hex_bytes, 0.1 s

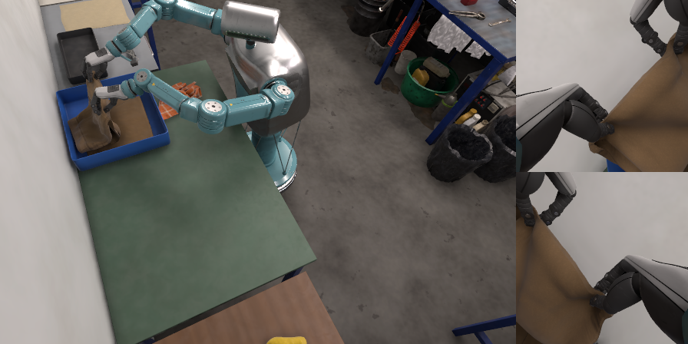R -587 969 1019, -47 85 -22, -67 -51 -54, 2, tips 16 32 125, 22 49 125, 7 50 125. L -509 969 855, -47 85 -22, 83 51 20, 3, tips 16 -32 125, 21 -50 125, 4 -49 126. Base. Camera 1977, 7 84 53, 100 -8 0

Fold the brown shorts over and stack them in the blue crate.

8137A38138428057FBFFF80080080080080080080080080080C8618147B680A80BFFF800800800800800800800800800800800800
